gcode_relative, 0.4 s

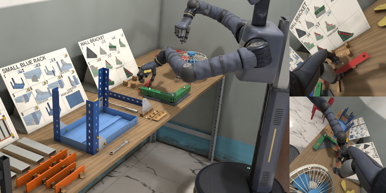R 411 -230 1053, 0 1 -100, 50 87 1, 7, tips 15 31 124, 15 63 125, 6 43 74, -10 40 66, -21 39 59. L 603 -84 842, 8 4 -100, -98 21 -7, 32, tips 15 -23 124, 24 -71 125, 7 -70 125, -10 -41 66, -21 -39 60. Base. Camera 464 2002 1638, 6 -92 -39, -99 -9 5

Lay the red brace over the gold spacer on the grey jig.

T2 G91 G1 X0.6 Y1.5 Z-14.3 A-3.8 B3.0 C-1.6 S32.2
